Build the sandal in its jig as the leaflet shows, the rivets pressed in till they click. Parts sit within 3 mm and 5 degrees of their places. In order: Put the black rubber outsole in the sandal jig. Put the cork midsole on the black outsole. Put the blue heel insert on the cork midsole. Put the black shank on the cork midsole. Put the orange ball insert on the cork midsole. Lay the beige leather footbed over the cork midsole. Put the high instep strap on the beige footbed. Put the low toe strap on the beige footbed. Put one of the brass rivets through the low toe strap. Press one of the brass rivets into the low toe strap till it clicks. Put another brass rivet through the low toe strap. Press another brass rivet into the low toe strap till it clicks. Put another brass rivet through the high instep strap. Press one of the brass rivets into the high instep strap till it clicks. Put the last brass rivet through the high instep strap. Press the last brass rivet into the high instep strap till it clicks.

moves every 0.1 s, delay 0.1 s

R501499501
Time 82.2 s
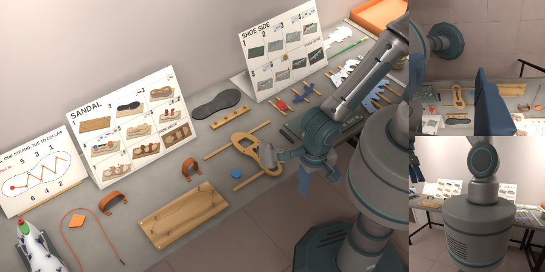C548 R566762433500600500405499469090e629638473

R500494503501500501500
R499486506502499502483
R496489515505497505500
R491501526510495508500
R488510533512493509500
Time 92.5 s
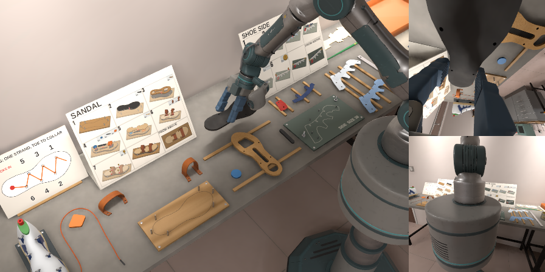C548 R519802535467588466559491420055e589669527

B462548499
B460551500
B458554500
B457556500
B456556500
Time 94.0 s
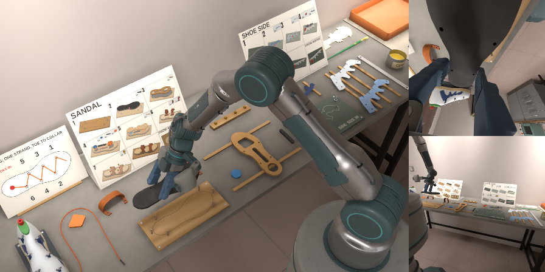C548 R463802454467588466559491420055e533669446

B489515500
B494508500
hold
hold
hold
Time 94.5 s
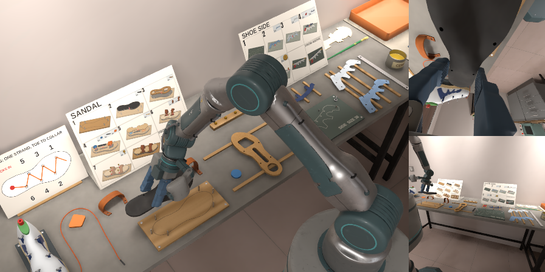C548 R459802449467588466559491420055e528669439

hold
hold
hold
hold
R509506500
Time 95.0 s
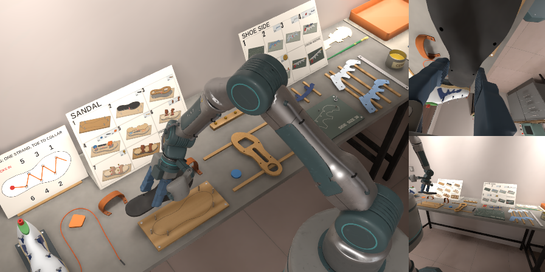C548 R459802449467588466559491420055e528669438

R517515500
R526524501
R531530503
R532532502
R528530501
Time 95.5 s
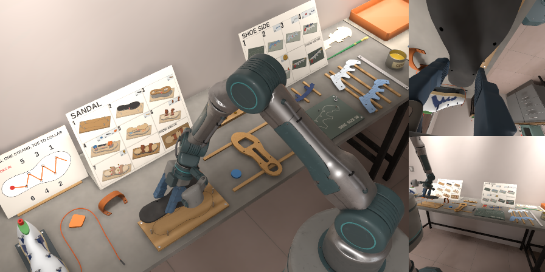C548 R471814450467588465559491420055e528673443

R518523500500500499500
R509516500
R504508500
hold
hold
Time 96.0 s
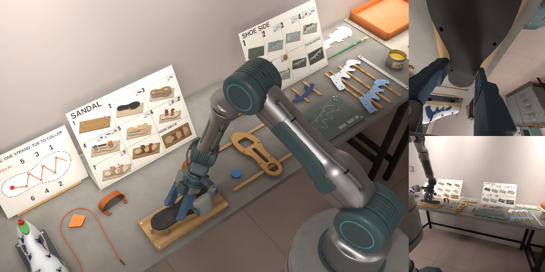C548 R477824450468588465559490420055e527680449

hold
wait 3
R502498498500500499500
R502498498500499498500
R501502499
R501506499
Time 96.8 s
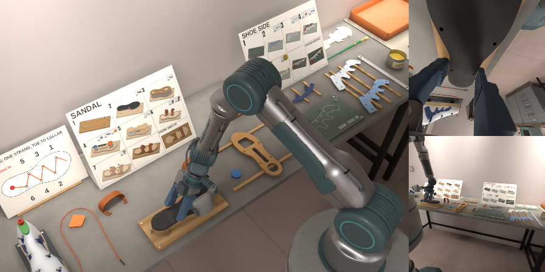C548 R477824450469588465559489420055e527679448

R502510499
R502511499
R501511500
R501510500
hold
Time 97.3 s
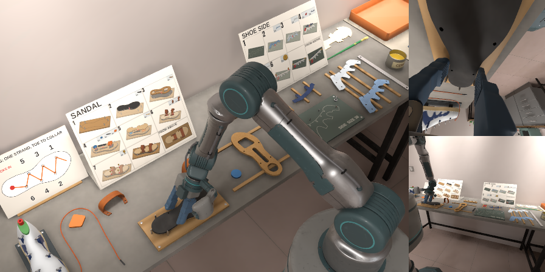C548 R477830450470588465559489420055e525684450

R501500499
hold
hold
R502499500500500500512
hold
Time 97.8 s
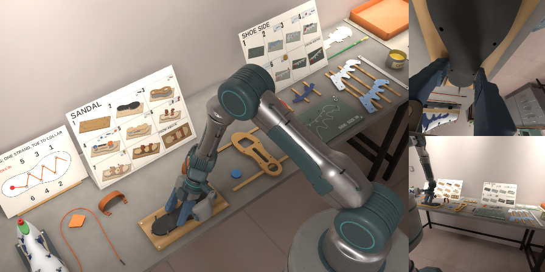C548 R477832450470589465560489420055e524686450

hold
R501498499
hold
hold
hold
R502488499
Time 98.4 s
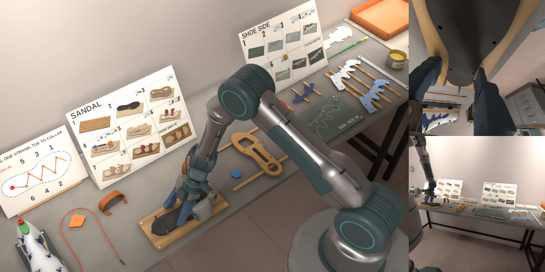C548 R477832450470589465559489420067e524686450

R504478499501501500506
R510473506500506502500
R518476514498512503500
R523485522498515504500
R525494524498517505500
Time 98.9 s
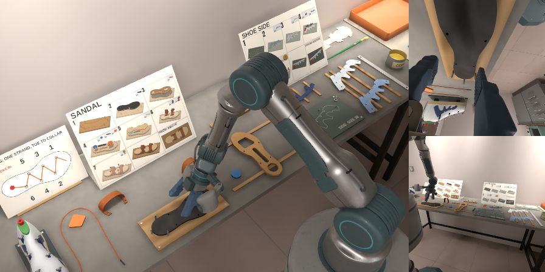C548 R482821454463587468549490414073e530677450

R525498524498518506500
R525499524499518506500
R526499524499517505500
R526498524499517505500
R526498524500518505500
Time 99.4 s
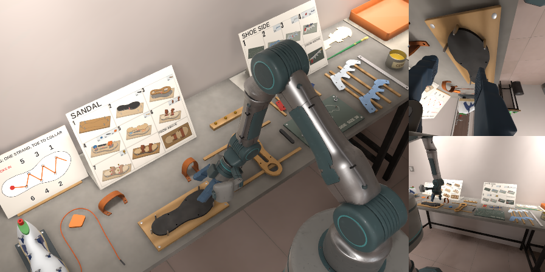C548 R496821468446582481520491403073e543675461

R526499525500518505500
R526499525501518506500
R527498525501518506500
R527498525502518505500
R526498526502518505500
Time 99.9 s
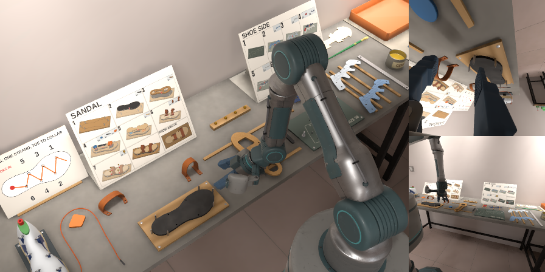C548 R510820482434575502487491401073e556677470

R526499526502518505500
R527499526502518505500
R527498525503517505500
R527498525503518504500
R527498526503518504500
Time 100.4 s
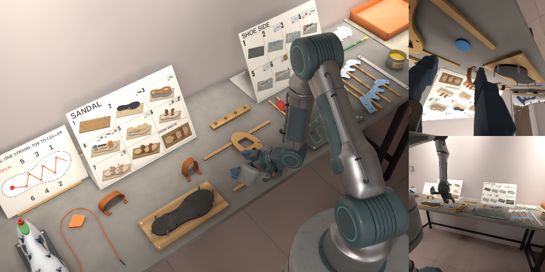C548 R525820496432568527457493410073e568680477

R527498526504518504500
R527498526505518504500
R527499525504518504500
R526499524504517503500
R524498522504515503500
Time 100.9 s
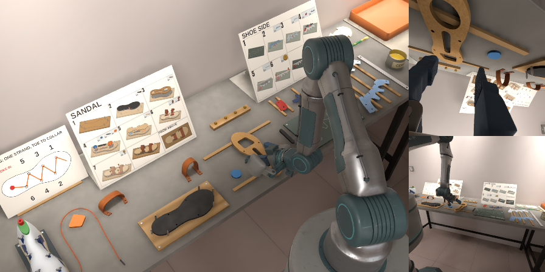C548 R540820510441561552430493429073e576685482

R518498516504512502500
R512499510503508501500
R506499505
hold
R500498499500501500500
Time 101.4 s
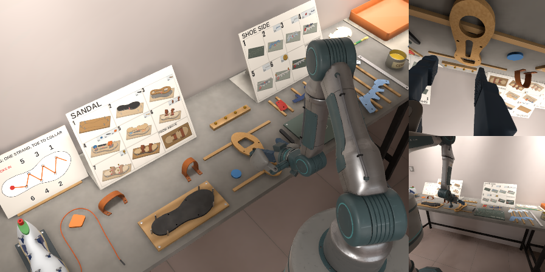C548 R547819517448557564420494440073e580688484

hold
hold
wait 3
R499499499
R498500499
hold
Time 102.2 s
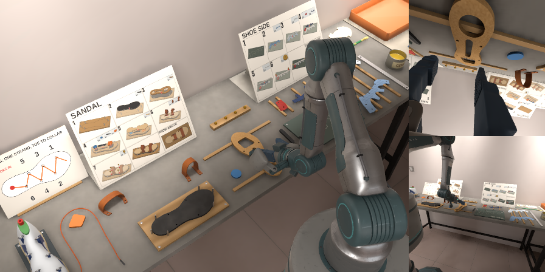C548 R547819517448557564420494441073e579688484

hold
hold
R497506503
R493515507
R491522509
R491524509
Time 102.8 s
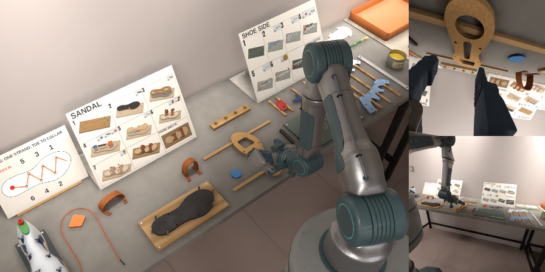C548 R545823519448557564420494441073e577692485

R494521506
R498514502
R501506500
R502501500
hold
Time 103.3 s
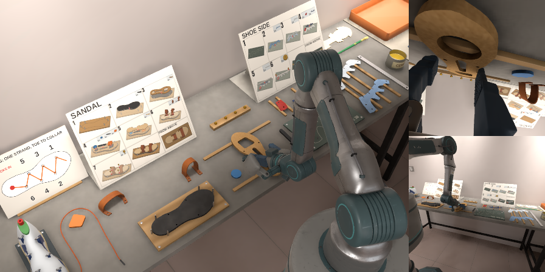C548 R542833522448557564420494441073e575701488

hold
R500499499501500500460
R500499499501500500460
R500499499500500500460
R500499499500500500490
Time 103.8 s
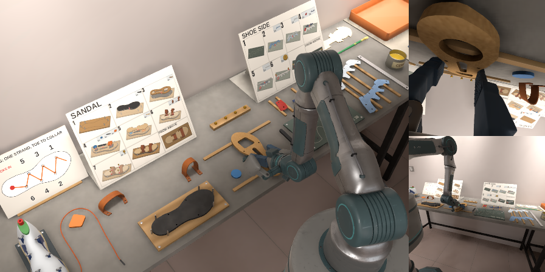C548 R543833522448557564420495441059e575702488

R500499499500500500490
R500499499500500500490
hold
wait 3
R499487496500501500500
R497477492500504500500
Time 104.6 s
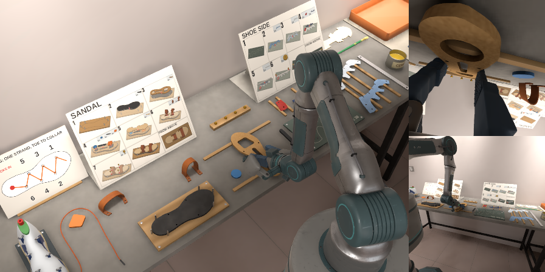C548 R543833522449557564420494441058e575702488

R491480480500510500500
R485490468500515500500
R483495463501518499500
R483496462501519499500
R484496461501520499500
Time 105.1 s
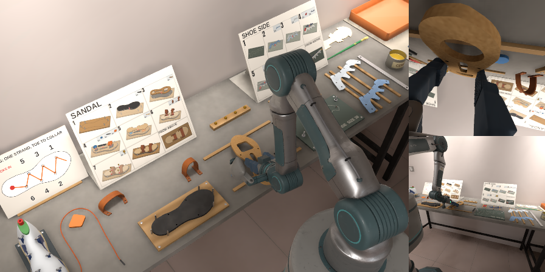C548 R536825508465557574408494461058e554696479

R485496461501520499500
R485496461501519500500
R484496461501519500500
R484496461500520499500
R484496461500520499500
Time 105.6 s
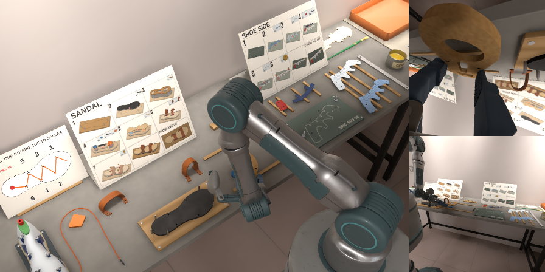C548 R527824488493557582400494496058e518695449

R484497460500519500500
R484497461500519500500
R481496464500519500500
R477497468500519500500
R471497475500519501500
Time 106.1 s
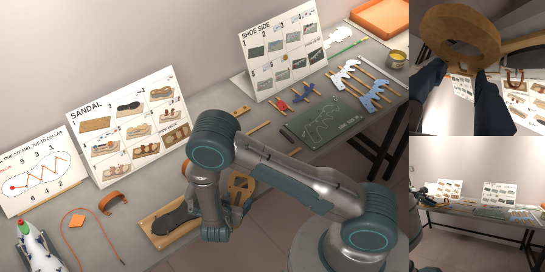C548 R517822467522557579405494531058e504691418

R466497482500519501500
R461497490499519500500
R456498496499519500500
R452497502500518501500
R450497507501517501500
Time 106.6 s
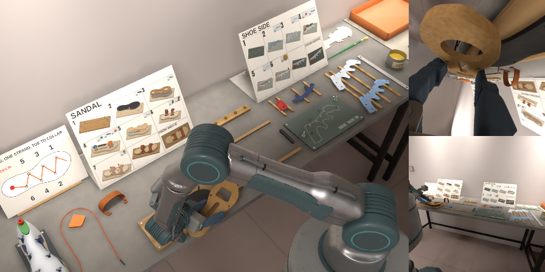C548 R496821461549557566422495563058e501695411

R452497509501516501500
R458499509500514500500
R472504506500509500500
R486509503501504501500
R496507501502501501500
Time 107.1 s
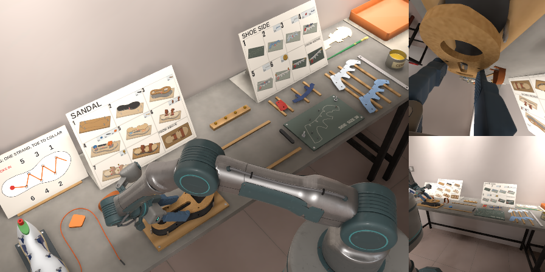C548 R474822465564558551440495580058e497714416

hold
R501499500
hold
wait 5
R502498500
R503498500
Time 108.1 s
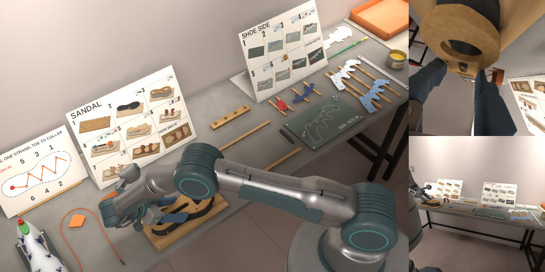C548 R474823465564557551441494580058e496717416

hold
hold
hold
R503500500499500499500
R504502501
R504506501
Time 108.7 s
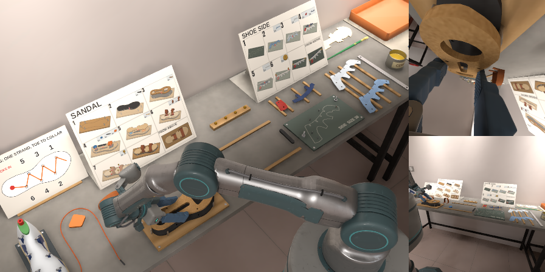C548 R474824465564557551441495580058e497717417

R502510500
R501512499
R501513499
R501508500
hold
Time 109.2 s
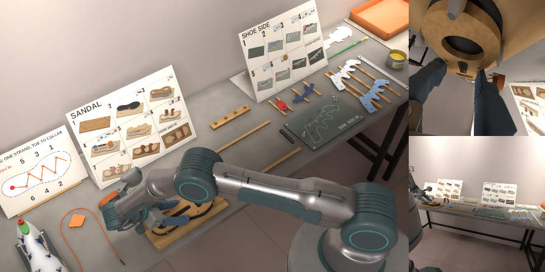C548 R475829466565557551441495581058e496723417

R502499500
hold
R502499501500500500510
R502499500500500500509
hold
R501498499
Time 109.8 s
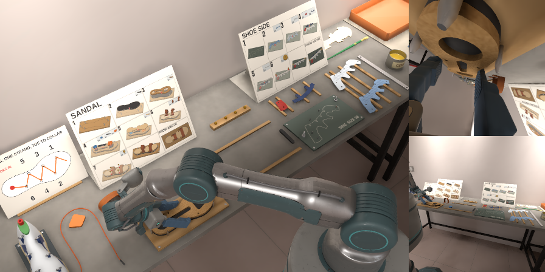C548 R475830466564558550441495581068e496723417

hold
hold
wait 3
R501487501
R502476503501498500482
R509472507501493500500
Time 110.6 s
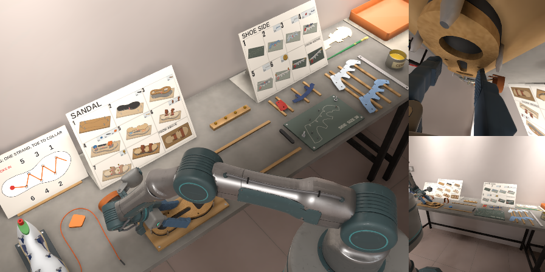C548 R475829466564557551441495581067e496722417

R517477511500487500500
R522486515500483500500
R523494516500482500500
R523498515500481500500
R523498515500481500500
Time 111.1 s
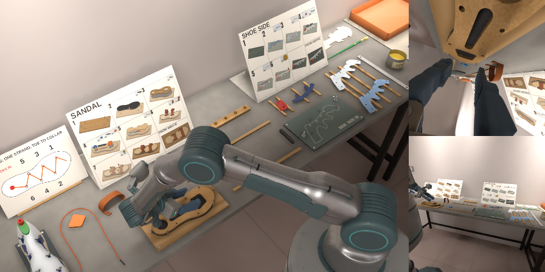C548 R483820473550557565423495564049e500702417

R524499515500482500500
R524499515500482500500
R523499515500481500500
R523498514500481500500
R523499514500481500500
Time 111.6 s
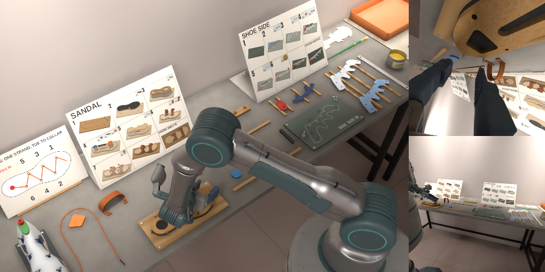C548 R495820481524557579406495533049e505692422

R523499515500481500500
R523499514500481500500
R523499514500481501500
R522500513500481501500
R522500513499481500500
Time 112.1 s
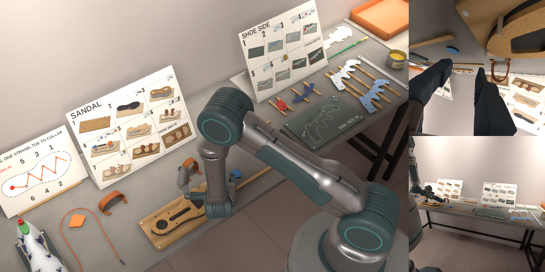C548 R507820489495557582400494497049e512689435

R522500513500481500500
R523500513500481501500
R522500512500482501500
R520500511500483501500
R515499508500487500500
